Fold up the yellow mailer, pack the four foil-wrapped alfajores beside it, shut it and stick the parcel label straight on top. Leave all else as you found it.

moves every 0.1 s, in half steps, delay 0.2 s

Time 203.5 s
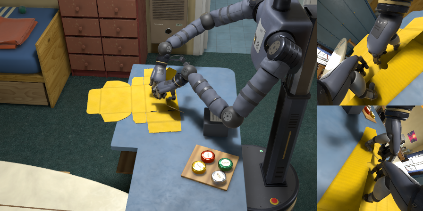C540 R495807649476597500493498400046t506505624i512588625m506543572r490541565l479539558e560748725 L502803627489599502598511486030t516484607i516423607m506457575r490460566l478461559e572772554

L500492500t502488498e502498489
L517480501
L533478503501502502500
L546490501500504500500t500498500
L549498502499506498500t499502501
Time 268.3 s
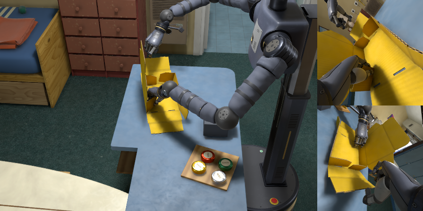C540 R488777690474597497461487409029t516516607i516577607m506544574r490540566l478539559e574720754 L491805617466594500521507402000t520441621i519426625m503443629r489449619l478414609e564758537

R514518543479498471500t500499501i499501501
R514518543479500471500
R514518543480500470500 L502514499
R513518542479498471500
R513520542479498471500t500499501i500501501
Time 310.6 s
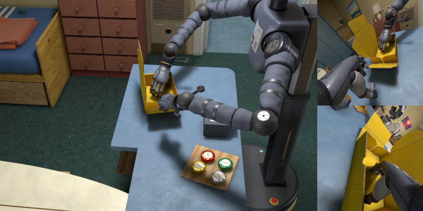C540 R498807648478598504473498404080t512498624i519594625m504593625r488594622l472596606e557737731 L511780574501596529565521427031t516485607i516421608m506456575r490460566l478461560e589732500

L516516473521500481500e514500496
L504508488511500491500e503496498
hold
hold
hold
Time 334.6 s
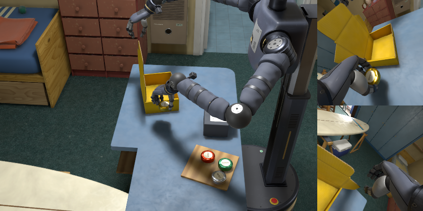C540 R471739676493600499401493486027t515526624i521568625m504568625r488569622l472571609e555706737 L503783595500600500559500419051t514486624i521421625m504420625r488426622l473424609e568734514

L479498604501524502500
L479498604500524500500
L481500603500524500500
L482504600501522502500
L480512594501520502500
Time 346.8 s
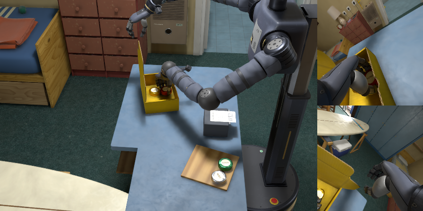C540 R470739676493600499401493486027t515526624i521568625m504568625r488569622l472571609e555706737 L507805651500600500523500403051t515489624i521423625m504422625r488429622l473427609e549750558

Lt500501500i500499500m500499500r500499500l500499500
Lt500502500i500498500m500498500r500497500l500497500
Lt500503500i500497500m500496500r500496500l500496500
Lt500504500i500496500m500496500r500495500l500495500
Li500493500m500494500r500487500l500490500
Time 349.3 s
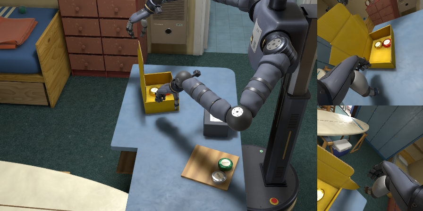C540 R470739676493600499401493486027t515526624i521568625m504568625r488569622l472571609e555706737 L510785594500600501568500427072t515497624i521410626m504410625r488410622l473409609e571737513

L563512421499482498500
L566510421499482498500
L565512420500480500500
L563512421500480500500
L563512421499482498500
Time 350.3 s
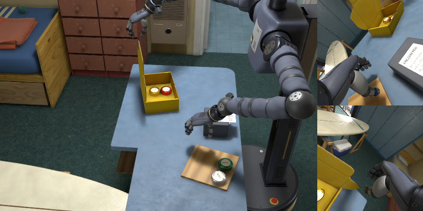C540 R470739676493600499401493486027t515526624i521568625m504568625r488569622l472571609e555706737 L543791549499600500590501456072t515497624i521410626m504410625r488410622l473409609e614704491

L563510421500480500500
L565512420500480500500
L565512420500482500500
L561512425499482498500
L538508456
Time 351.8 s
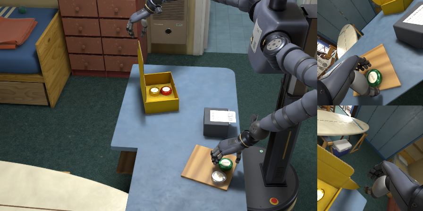C540 R470739676493600499401493486027t515526624i521568625m504568625r488569622l472571609e555706737 L566800520500600500598500479072t515497624i521410626m504410625r488410622l473409609e639691495

hold
hold
Lt500495500i500504500m500504500r500503500l500504501
Lm500505500r500504500l500505501
Lt500495500i500504500m500505500r500504500l500504500
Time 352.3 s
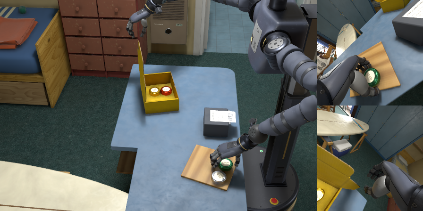C540 R471739677493600499401493486027t515526624i521568625m504568625r488569622l472571609e555706737 L565804520500600500598500480072t515497624i521410626m504410625r488410622l473409609e638696494

Lt500495500i500504500m500505500r500505500l499500499
Lt500495500i500504500m500505500r500505500l499497498
Li500505500m500505500r500505500l499497498
Lt500496500i500505500m500505500r500505500l499492498
Lt500501500i500505500m499500500r500505500
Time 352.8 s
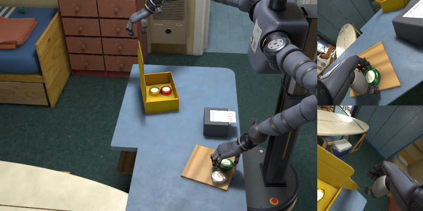C540 R471739676493600499401493486027t515526624i521568625m504568625r488569622l472571609e555706737 L565803520500600500598500480057t515489624i521417626m504418625r488417622l473418611e638696494

Li500505500m500499500r500505500
Lt500498500i500501500m500501500r500504500
Lt500492500i500501500m500503500
Lt500487499i500503499m500504499
L500496500t500487499i500505499
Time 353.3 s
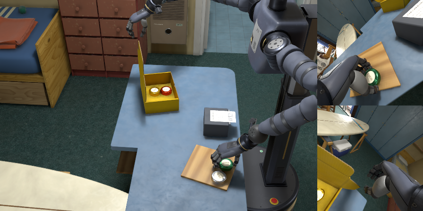C540 R470739676493600499401493486027t515526624i521568625m504568625r488569622l472571609e555706737 L565803520500600500598500480055t515490624i521421626m504419625r488424622l472410609e638696494

L500474500i500507499m500505499r500501500
L500452500r500502500
L501462502
Lt501489499
hold
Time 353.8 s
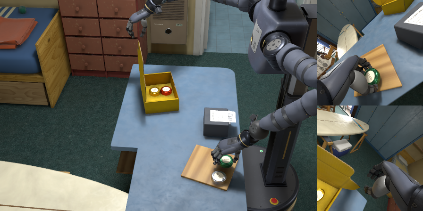C540 R470739676493600499401493486027t515526624i521568625m504568625r488569622l472571609e555706737 L565797519500600500598500480051t515486624i521421625m504420625r488426622l472410609e638690495

hold
hold
hold
L484480520500504500500
L465466542500510500500
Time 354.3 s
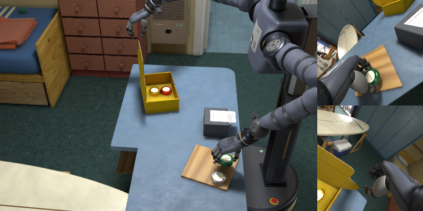C540 R470739676493600499401493486027t515526624i521568625m504568625r488569622l472571609e555706737 L565797519500600500598500480051t516487624i521421625m504420625r488426622l472410609e638689496

L449472562499518498500
L438484574500522500500
L433488580500522500500
L430488576500522500500
L431488578501522502500
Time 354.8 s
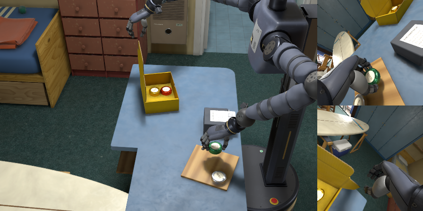C540 R470739677493600499401493486027t515526624i521568625m504568625r488569622l472571609e555706737 L553791534500600500594500466051t516487624i521421625m504420625r488426622l472410609e626687494

L431486578501522502500
L431486578501522502500
L431488578501522502500
L431488578499522503500e442624521
L433486580498522501500e429612534
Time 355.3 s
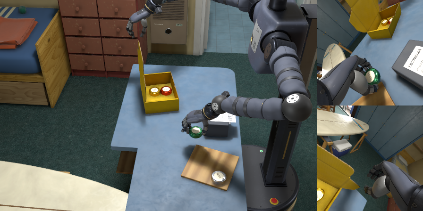C540 R471739676493600499401493486027t515526624i521568625m504568625r488569622l472571609e555706737 L535788555501600500585500447051t516487624i521421625m504420625r488426622l472410609e611707491

L433486580500522500500e420598545
L433488580501522502500
L433488580501522502500
L435490580500522500500
L441490581500522500500
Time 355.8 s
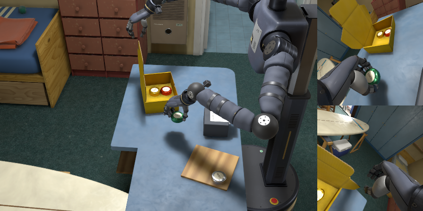C540 R470739676493600499401493486027t515526624i521568625m504568625r488569622l472571609e555706737 L516785577500600500572500431051t516487624i521421625m504420625r488426622l472410609e592737502

L448492584499524503500
L459494591499528503500
L471498598500532500500
L476498599500534500500
L478500598501534502500
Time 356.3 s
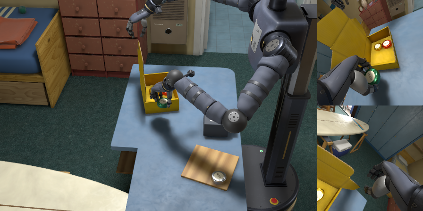C540 R470739676493600499401493486027t515526624i521568625m504568625r488569622l472571609e555706737 L502783601500600500553500415051t516487624i521421625m504420625r488426622l472410609e569747521

L478504595501532502500
L482514586501528502500
L486540559501520502500
L490568533500510500500
L495578510500504500500
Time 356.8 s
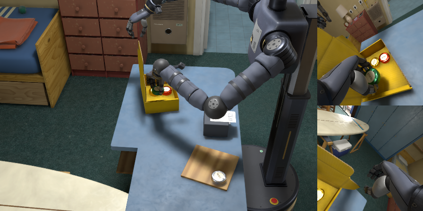C540 R470739677493600499401493486027t515526624i521568625m504568625r488569622l472571609e555706737 L496786626500600500526500403051t516487624i521421625m504420625r488426622l472410609e554749543

L498572501
L499556498
L500536500
L500516500
hold
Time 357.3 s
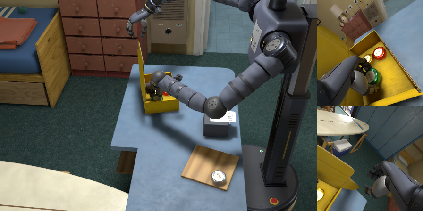C540 R470739676493600499401493486027t515526624i521568625m504568625r488569622l472571609e555706737 L495804628500600500523500403051t516487624i521421625m504420625r488426622l472410609e555755550

L500500500
hold
Lt500491499i499505500m501504500
Lt500497500i500502500m500501500
Lt500501500i500499500m500499500r500499500l500499500
Lt500502500i500498500m500498500r500497500l500498499
Lt500503500i500497500m500497500r500496500l500496499
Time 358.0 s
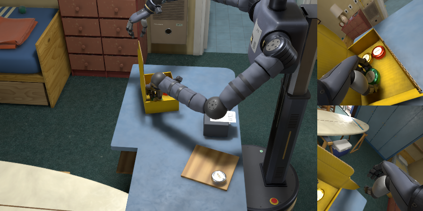C540 R470739676493600499401493486027t515526624i521568625m504568625r488569622l472571609e555706737 L495805628500600500523500403052t516487624i521421625m504420626r488426622l472410609e555756551

Lt500504500i500496500m500496500r500495500l500495498
Li500496500r500489500l500496499
Lr500491500l500501500
L502494499l500504502
L502464499i500499500l500504501
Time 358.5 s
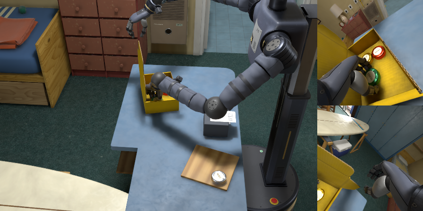C540 R470739676493600499401493486027t515526624i521568625m504568625r488569622l472571609e555706737 L495805628500600500523500403061t515491625i521416625m504415625r488420622l472406607e555756551

L503432498e486472483
L508416495500498500500l500501500
L516418487500494500500t500504500i500496500m500495500r500496500l500497499
L520442465500484500500i500495500r500495500
L524472441502474499500i500496500
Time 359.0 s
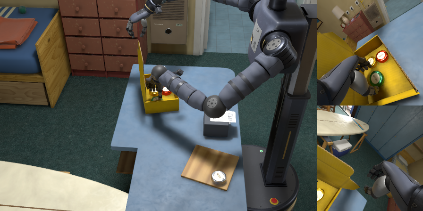C540 R470739676493600499401493486027t515526624i521568625m504568625r488569622l472571609e555706737 L496793628500600500523500403063t515492625i521414625m504415625r488414622l473411609e553751547

L525490424502466499500
L525498417499464498500
L525500417499464498500
L528502418500464500500
L529502417500466500500
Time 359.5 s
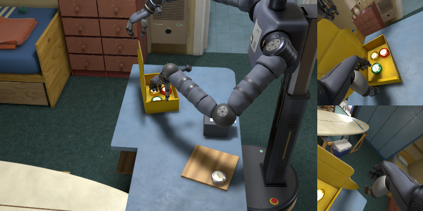C540 R470739676493600499401493486027t515526624i521568625m504568625r488569622l472571609e555706737 L502784612500600500547500412071t515496625i521410625m504410625r488409622l473408608e562750530

L533504414500470500500
L538506411499476498500
L544508409499480498500
L548510409500482500500
L549512411500482500500
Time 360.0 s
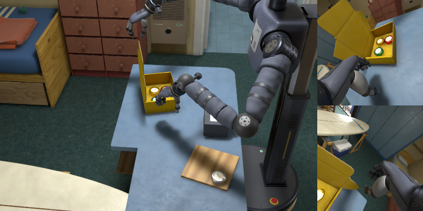C540 R470739676493600499401493486027t515526624i521568625m504568625r488569622l472571609e555706737 L511785588500600500571500429071t515496625i521410625m504410625r488409622l473408608e580746512

L549510411499482498500
L548510409499484498500
L548510409500484500500
L548510409500482500500
L551512410500482500500
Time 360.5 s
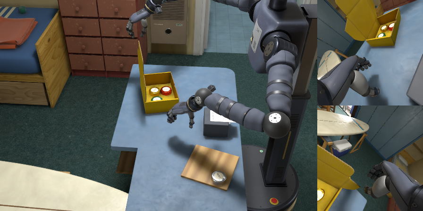C540 R471739676493600499401493486027t515526624i521568625m504568625r488569622l472571609e555706737 L524788563500600500582500443071t515496625i521410625m504410625r488409622l473408608e602728496

L550512408499484498500
L548510409499484498500e530398502
L547510407500482500500
L547510407500482500500
L548510409500482500500
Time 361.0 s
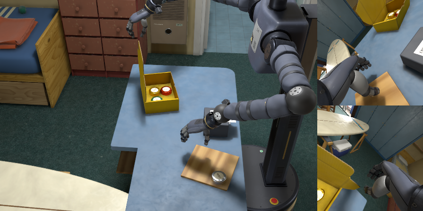C540 R470739676493600499401493486027t515526624i521568625m504568625r488569622l472571609e555706737 L538791538500600500590500456071t515496625i521410625m504410625r488409622l473408608e614697492

L548510409500482500500
L549512411500484500500
L549512411499484498500
L545510416499484498500
L528506448500490500500
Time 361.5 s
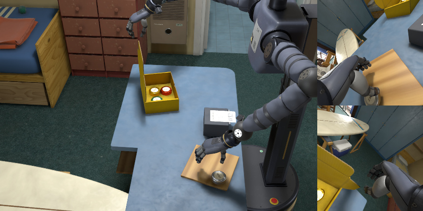C540 R471739676493600499401493486027t515526624i521568625m504568625r488569622l472571609e555706737 L551794513499600500596501472071t515496625i521410625m504410625r488409622l473408608e621683494

L510502482
hold
L499500503499500498500
L499500503
hold
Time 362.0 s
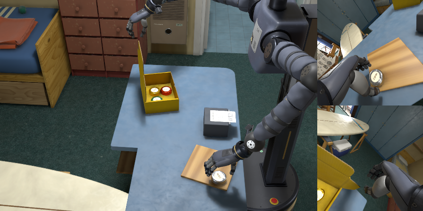C540 R471739676493600499401493486027t515526624i521568625m504568625r488569622l472571609e555706737 L557795501499600500598501480071t515496625i521410625m504410625r488409622l473408608e622680496

L500502500
L498518504
L495534508
L495538508
L498534501
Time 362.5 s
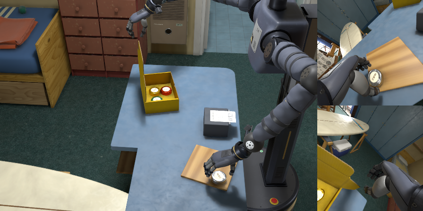C540 R471739677493600499401493486027t515526624i521568625m504568625r488569622l472571609e555706737 L557798502500600500598500480071t515496625i521410625m504410625r488409622l473408608e622682495

L500520500
hold
hold
Lt500496500i500504500m500504500r500503500l500507501
Lt500495500i500505500m500505500r500504500l500509501
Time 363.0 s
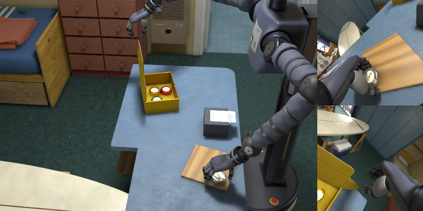C540 R470739676493600499401493486027t515526624i521568625m504568625r488569622l472571609e555706737 L557804503500600500598500480071t515496625i521410625m504410625r488409622l473408608e623689493

Lm500505500r500504500
L500500500t499496500i500505500m500505500r500504500l500506500
Lt499496500i500505500m500505500r500504500l500505500
Lt500496500i500505500m500505500r500504500l500506500
Lt500496500i500505500m500505500r500505500l500506500
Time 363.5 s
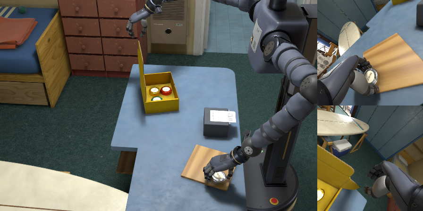C540 R470739676493600499401493486027t515526624i521568625m504568625r488569622l472571609e555706737 L556804503500600500598500480060t515491625i521416625m504416626r488414622l473419609e623689493

Lt500501500i500505500m500501500r500505500l500505500
Li500505500r500505500l500505500
Lt500496500i500501500m500501500r500506500l500498500
Lt501490499i500501499m500503499
Lt501485499i500503499m500504499
